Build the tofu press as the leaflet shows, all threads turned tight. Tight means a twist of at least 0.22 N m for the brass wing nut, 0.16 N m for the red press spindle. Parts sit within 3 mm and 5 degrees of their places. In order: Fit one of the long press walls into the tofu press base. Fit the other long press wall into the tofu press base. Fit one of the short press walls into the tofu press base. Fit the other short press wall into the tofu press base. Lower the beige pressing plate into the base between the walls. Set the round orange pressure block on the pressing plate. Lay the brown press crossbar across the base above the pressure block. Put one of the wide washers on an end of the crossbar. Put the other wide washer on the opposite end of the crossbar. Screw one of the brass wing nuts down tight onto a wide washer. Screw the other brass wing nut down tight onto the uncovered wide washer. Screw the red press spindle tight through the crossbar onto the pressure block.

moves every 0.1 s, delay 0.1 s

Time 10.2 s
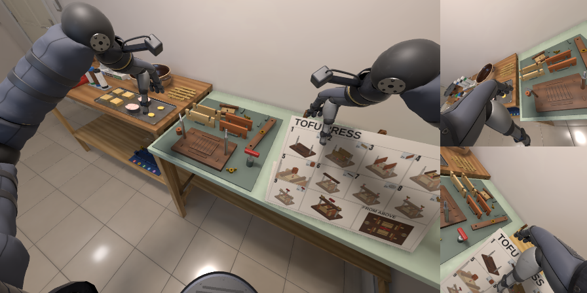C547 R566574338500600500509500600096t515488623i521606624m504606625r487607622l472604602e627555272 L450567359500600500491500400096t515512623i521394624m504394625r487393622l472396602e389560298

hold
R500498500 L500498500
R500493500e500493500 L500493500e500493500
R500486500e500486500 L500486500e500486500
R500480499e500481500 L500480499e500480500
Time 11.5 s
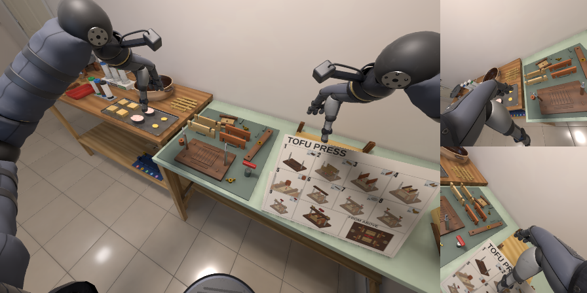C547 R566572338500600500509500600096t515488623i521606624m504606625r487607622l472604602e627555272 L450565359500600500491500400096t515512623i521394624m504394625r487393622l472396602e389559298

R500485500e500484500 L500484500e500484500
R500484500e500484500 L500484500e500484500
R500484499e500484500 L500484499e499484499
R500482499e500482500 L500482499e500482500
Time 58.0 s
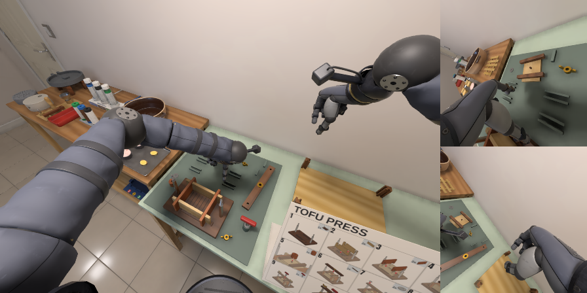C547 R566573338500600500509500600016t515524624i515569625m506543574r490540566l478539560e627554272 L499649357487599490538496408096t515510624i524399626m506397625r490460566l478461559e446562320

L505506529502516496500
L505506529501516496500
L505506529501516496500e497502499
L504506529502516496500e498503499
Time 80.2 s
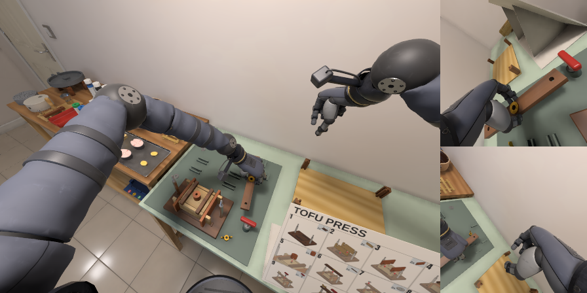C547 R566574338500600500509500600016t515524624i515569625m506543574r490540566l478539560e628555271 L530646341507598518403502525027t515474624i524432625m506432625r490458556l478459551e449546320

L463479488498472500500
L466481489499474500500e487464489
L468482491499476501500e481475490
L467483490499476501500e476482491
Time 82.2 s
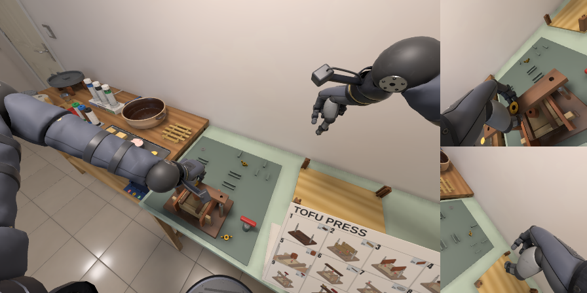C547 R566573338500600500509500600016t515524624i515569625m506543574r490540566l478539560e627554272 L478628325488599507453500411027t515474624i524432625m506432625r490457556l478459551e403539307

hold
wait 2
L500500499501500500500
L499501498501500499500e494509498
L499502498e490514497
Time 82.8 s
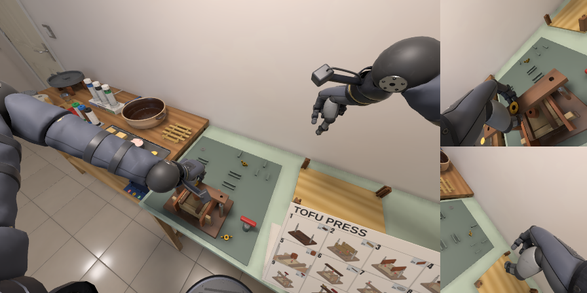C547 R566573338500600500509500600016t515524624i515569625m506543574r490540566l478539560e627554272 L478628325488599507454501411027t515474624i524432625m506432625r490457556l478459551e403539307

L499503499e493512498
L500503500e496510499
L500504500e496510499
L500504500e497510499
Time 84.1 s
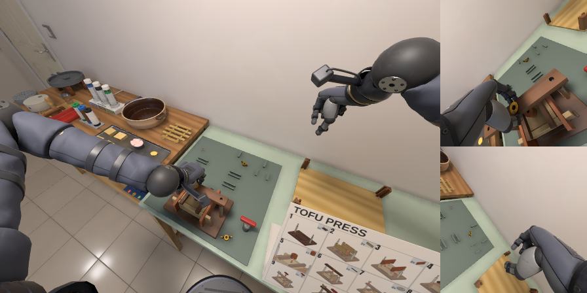C547 R566574338500600500509500600016t515524624i515569625m506543574r490540566l478539560e627554272 L478632324488599508453501411027t515474624i524432625m506432625r490457556l478459551e399548306

L500503499
L500504500
L500504500
L500504500
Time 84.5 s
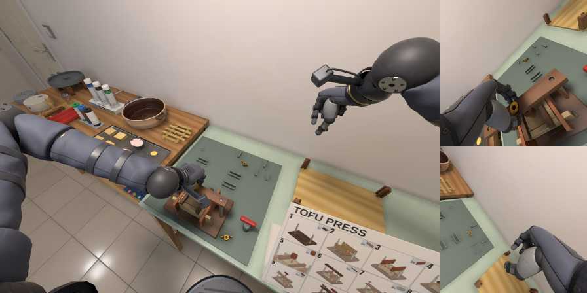C547 R566574338500600500509500600016t515524624i515569625m506543574r490540566l478539560e627554272 L478633324489599508454502411027t515474624i524432625m506432625r490457556l478459551e399549306

L500505500
L500505500
L500505500
L500504500
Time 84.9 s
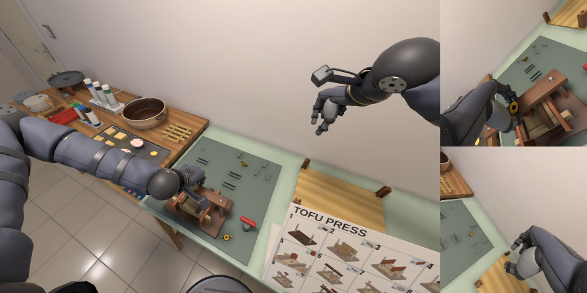C547 R566574338500600500509500600016t515524624i515569625m506543574r490540566l478539560e627554272 L478635324489599507453502411027t515474624i524432625m506432625r490457556l478459551e399551306

L500504500
L500504500
L500505499
L500505499e496510497
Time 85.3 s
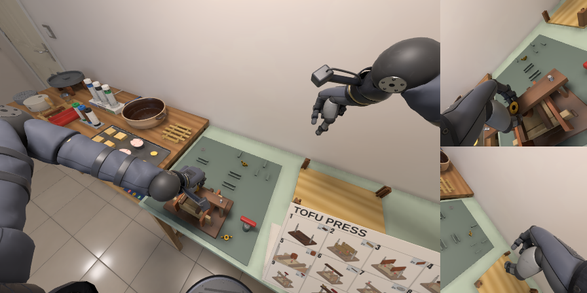C547 R566574338500600500509500600016t515524624i515569625m506543574r490540566l478539560e627554272 L478637324489599507454502411027t515474624i524432625m506432625r490457556l478459551e399552306

L500505500e495512497
Le496510497
L500501500
hold
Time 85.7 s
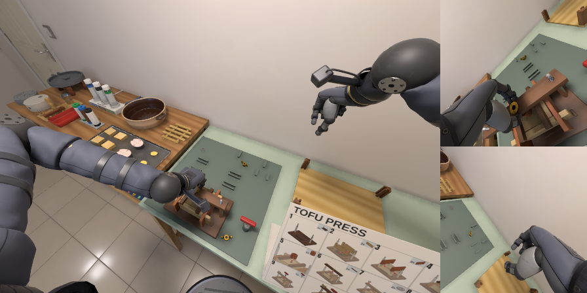C547 R566574338500600500509500600016t515524624i515569625m506543574r490540566l478539560e628554272 L478639324489599508454502411027t515474624i524432625m506432625r490457556l478459551e398557305

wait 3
Lt501488497i499507498m500506498
Lt500496499i500502499m500502499
L500500500t500501500i500499500m500499500
L500498500t500502500i500498500m500498500
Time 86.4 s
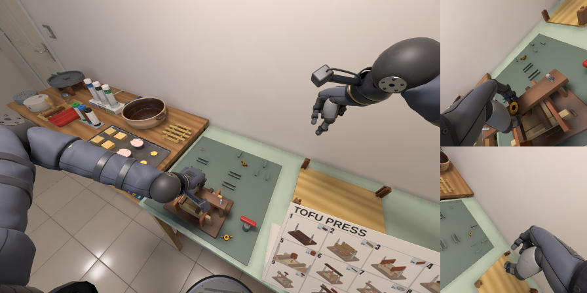C547 R566574338500600500509500600016t515524624i515569625m506543574r490540566l478539560e627554272 L478639324489599508454502411028t515475624i524432625m506432625r490457556l478459551e398557305

L500489500t500503500i500497500m500497500
L500480500t500504500i500496500m500496500
L500475499t500505500i500495500m500495500r500502504l500501504
L499476499l500501503e498483497
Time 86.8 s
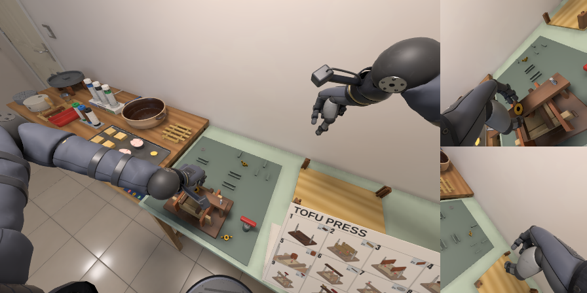C547 R566574338500600500509500600016t515524624i515569625m506543574r490540566l478539560e627554272 L478632324489599508454502411038t515479624i524427625m506427625r490457556l478459551e396553304

L500485500r500502507l501502506e499486499
Lr500500504l500500503
Lr500500503l500500503
Lr500500502l500500502
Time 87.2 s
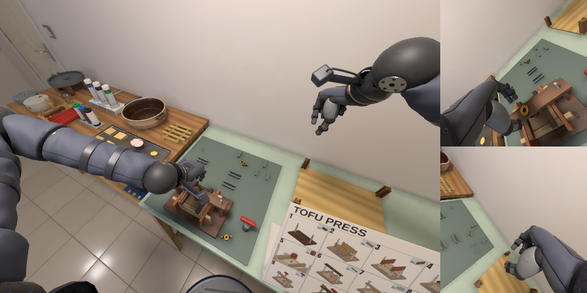C547 R566574338500600500509500600016t515524624i515569625m506543574r490540566l478539560e627554272 L478628324489599508454502411042t515481624i524425625m506425625r490459562l478460556e396549304

hold
Lt500503501i499495501m500504499r500500502
Lt500512502i497485502m499519488r500501501
Lt500523501i494477501m499527471r500501501l501500501
Lt500526498i493479498m500526456r500501501
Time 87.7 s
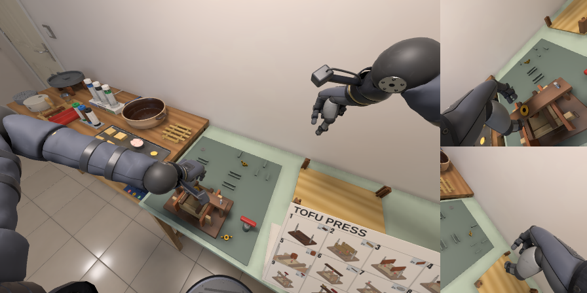C547 R566574338500600500509500600016t515524624i515569625m506543574r490540566l478539560e627554272 L478628324489599507453502411045t515485625i523419627m506431622r490459565l478460558e396549304

Lt500519497i494484496r500500501
Lm501504479
Lm500501492
Lm500500496
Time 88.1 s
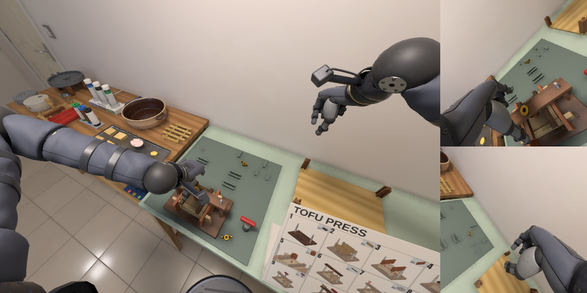C547 R566574338500600500509500600016t515524624i515569625m506543574r490540566l478539560e627554272 L478628324489599507453502411068t515511623i516398625m506457579r490460566l479460559e396549304

L499500501500501500500t500497501i499505501
L493499507500503499500t501489501i500512501
L487499515499504499500t500489501i500511500
L482500521498506499500t500488500
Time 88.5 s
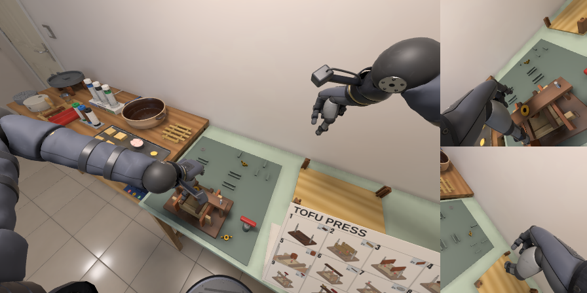C547 R566574338500600500509500600016t515524624i515569625m506543574r490540566l478539560e627554272 L476628325490599508452502412063t515508624i515403626m506457575r490460566l479460559e394549302

L479500524498507498500t500491496i500507490
L478499526499508498500t500489489i501512482e478498479
L478500526498508498500t501488483i501511483e483501482
L478500526498508498500t500491486i501509490e488499486
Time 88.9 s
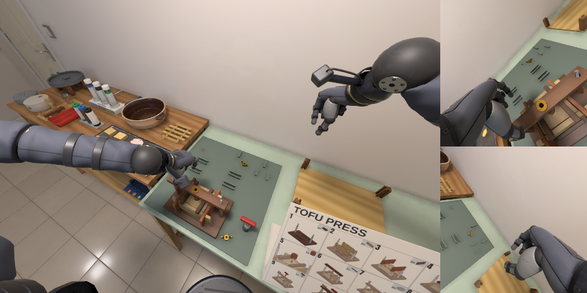C547 R566574338500600500509500600016t515524624i515569625m506543574r490540566l478539560e628554272 L468628335493600506443501418041t515493621i515418617m506457575r490460566l479460559e386547295

L478499526498508498500t501490491i500503497e491500489
L478500526498508498500t500496497i501505500e491501490
L478501526499508498500t500497499i500503500e495503494
L478502526499509498500i500501500e496504496
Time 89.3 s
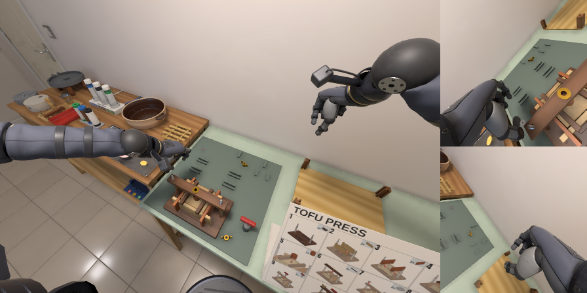C547 R566574338500600500509500600016t515524624i515569625m506543574r490540566l478539560e627554272 L459628346496600503434500425025t516481607i516426607m506457575r490460566l479460559e381547289

L479505526498509498500t501493498i501505498m500500497r500500498l500500499e499510500
L481513523498508498500t500500499i500501500m500500499r500500501l500501501
L484521519499507498500t501496499i501506499m500500498r500500499l500500499
L489527513t500501501i499498501m500500502r500500501l500500501
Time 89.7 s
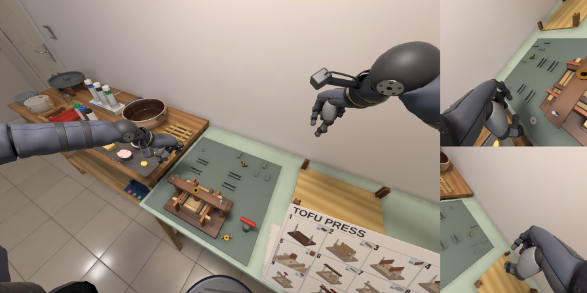C547 R566575338500600500509500600016t515524624i515569625m506543574r490540566l478539560e628555271 L450632357500600501425500434019t517477605i517430606m506457573r490460565l479461559e381552289

L493531508
L497533503
L499533500
L500534499e509514509
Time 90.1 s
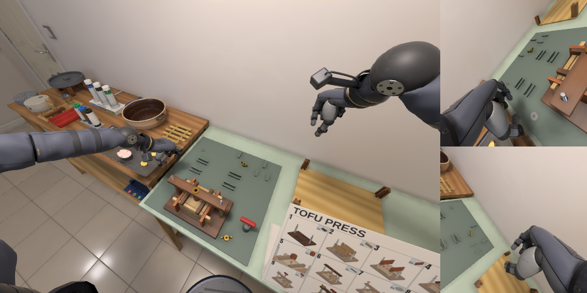C547 R566575338500600500509500600016t515524624i515569625m506543574r490540566l478539560e628555271 L446645361501600500423501436020t517478606i517429607m506457575r490460566l478461560e383559292

L500534500
L500532500
L500530500
L500528500
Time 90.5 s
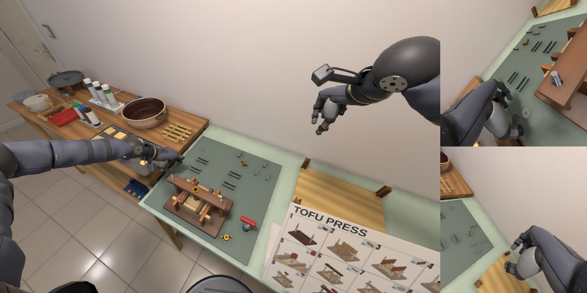C547 R566573338500600500509500600016t515524624i515569625m506543574r490540566l478539560e627554272 L446658361501600500423501436021t517478606i517428607m506457575r490460566l478461560e387565295

L500525499
L500520500
L500516500
L500509500
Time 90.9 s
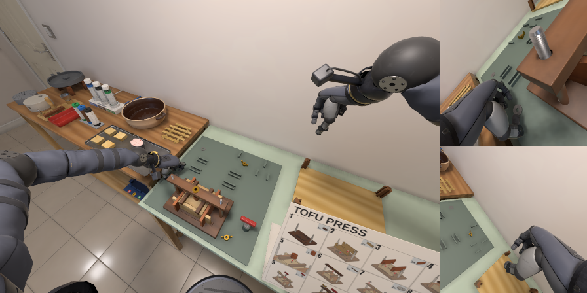C547 R566573338500600500509500600016t515524624i515569625m506543574r490540566l478539560e627554272 L446669361501600501423501436021t517478606i517428607m506457575r490460566l478461560e390573295

L500503500
hold
hold
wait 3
L500502499
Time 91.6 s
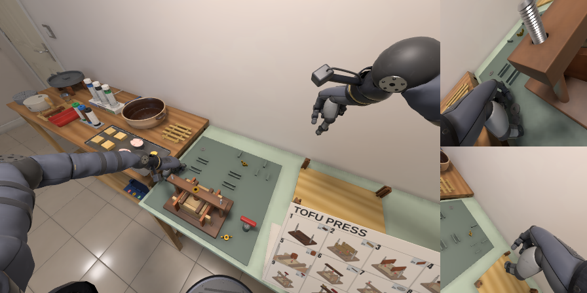C547 R566573338500600500509500600016t515524624i515569625m506543574r490540566l478539560e627554272 L447671361501600501423501436021t517478606i517428607m506457575r490460566l478461560e390575295

L500503499
L500504500
L499503500
L499503500
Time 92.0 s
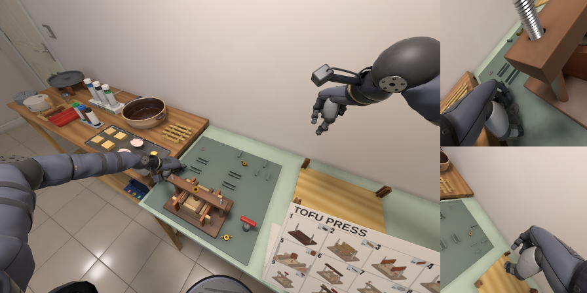C547 R566573338500600500509500600016t515524624i515569625m506543574r490540566l478539560e627554272 L447672361501600501423501436021t517478606i517428607m506457575r490460566l478461560e391576295

hold
hold
hold
Lt501495500i501505500
hold
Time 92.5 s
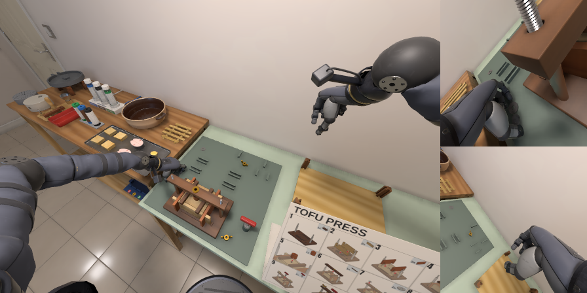C547 R566573338500600500509500600016t515524624i515569625m506543574r490540566l478539560e627554272 L446673361501600501423501436021t517478606i517428607m506457575r490460566l478461560e391577295

hold
Lt500498500i500505500
Lt500499500
Lt500498500i500505500
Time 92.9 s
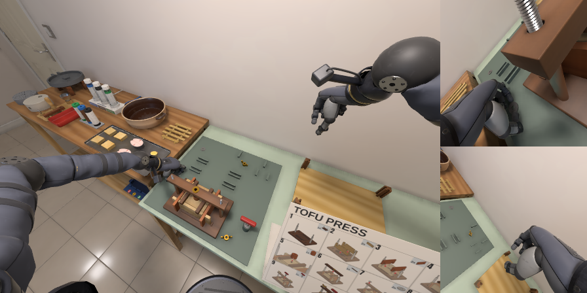C547 R566573338500600500509500600016t515524624i515569625m506543574r490540566l478539560e627554272 L446673361501600501423501436012t517473606i518435607m506457575r490460566l478461560e391577295

Lt500497500i500505500
Lt500496500
Lt500499499i500501499m500500499
Lt500497498i501503498m500500497r500500498l500500498
Lr500500497l501500497
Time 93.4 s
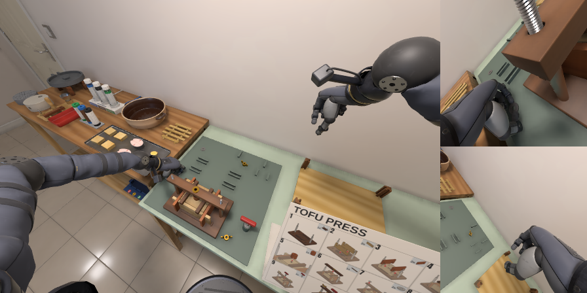C547 R566573338500600500509500600016t515524624i515569625m506543574r490540566l478539560e627554272 L446673361501600501423501436010t517472607i518437608m506457574r490460566l478461560e391576295

Lt500496498i501505498m500500497
Lm500500497r500500497l501499497
Lm500500497r500500497
Lm500500497l500500498
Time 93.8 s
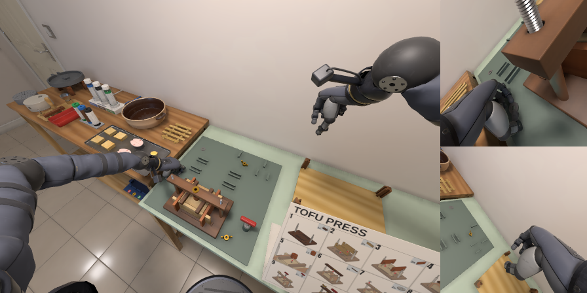C547 R566573338500600500509500600016t515524624i515569625m506543574r490540566l478539560e627554272 L446673361501600501423501436010t518471607i518437608m506456570r490460562l479460556e391577295

L500495500m500500497r500500497l500500498
L500486500
L500473500m500500497r500499498l500499498e494476502
L501461498
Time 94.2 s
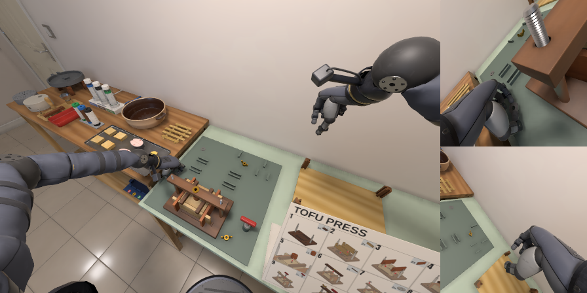C547 R566573338500600500509500600016t515524624i515569625m506543574r490540566l478539560e628554272 L446667361501600501423501436010t518471607i518436608m506456566r490460559l479460553e389572295

L503452494499501500500
L504450486499502501500m500499499r499499499
L507451477500503500500
L510455469500505500500e482473482
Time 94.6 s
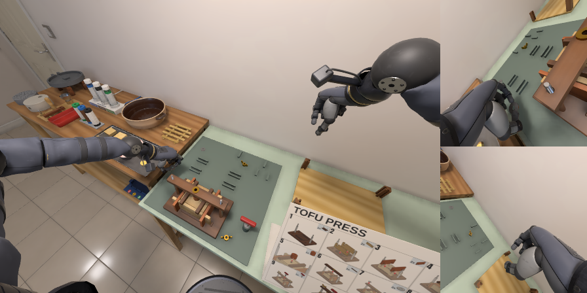C547 R566574338500600500509500600016t515524624i515569625m506543574r490540566l478539560e627554272 L448649357500600501422501438010t518471607i518436608m506456565r490459558l479459553e385561293

L512461464499506500500
L513465463499506500500
L511474467499505500500
L508484475499504500500
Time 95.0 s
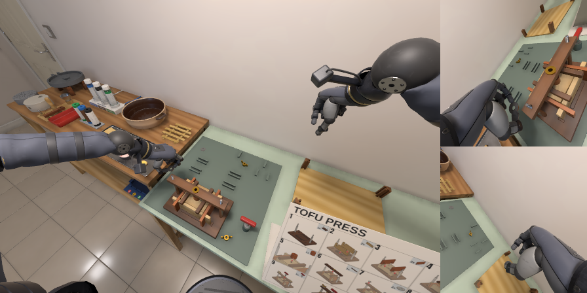C547 R566574338500600500509500600016t515524624i515569625m506543574r490540566l478539560e627554272 L453633342500600501417501444010t518471607i518436608m506456564r490459558l478459553e377552284

L505493484499503500500
hold
L501500499
hold
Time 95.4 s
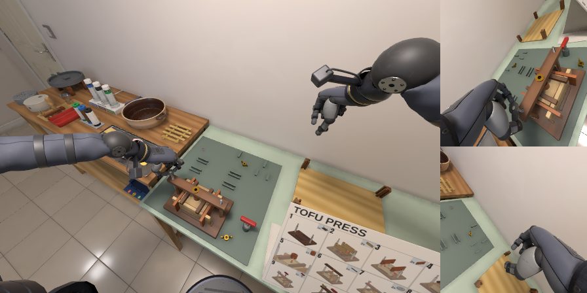C547 R566574338500600500509500600016t515524624i515569625m506543574r490540566l478539560e628554272 L455630336500600500415500447010t518471607i518436608m506456564r490459558l478459553e375551281

hold
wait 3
L500503499
L500507499
L500508499
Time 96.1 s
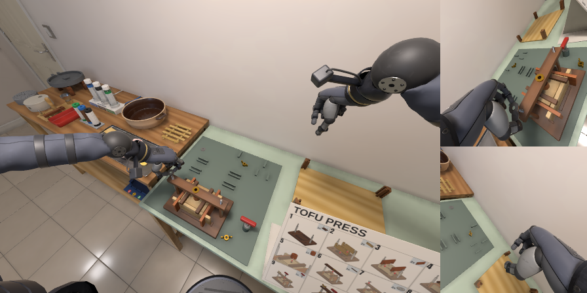C547 R566574338500600500509500600016t515524624i515569625m506543574r490540566l478539560e627554272 L455630336501600500415500447010t518471607i518436608m506456564r490459558l478459553e375551281

L500508500
L500506500
L500504500
L500503500
